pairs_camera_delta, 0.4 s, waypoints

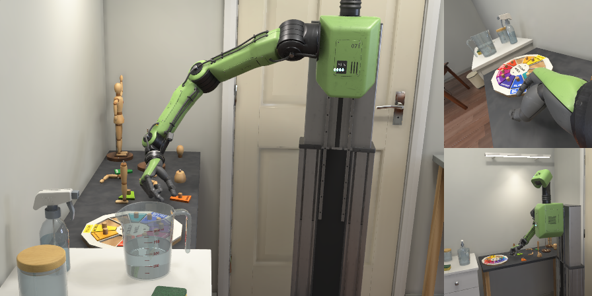R -173 149 1715, 59 76 -27, -66 26 -71, 22, tips 15 21 124, 15 72 125, 6 43 74, -10 40 66. Base. Camera 651, 2 -96 -26

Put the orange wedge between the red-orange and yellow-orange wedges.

position x=+13 y=-30 z=+115 rotation rx=-1.6 ry=-17.6 rz=+3.7 grip=-1 thumb thumb_x=+0 thumb_y=+0 thumb_z=+0 index index_x=+0 index_y=-1 index_z=+0 middle middle_x=+0 middle_y=+0 middle_z=-1 ring ring_x=+0 ring_y=+0 ring_z=-1
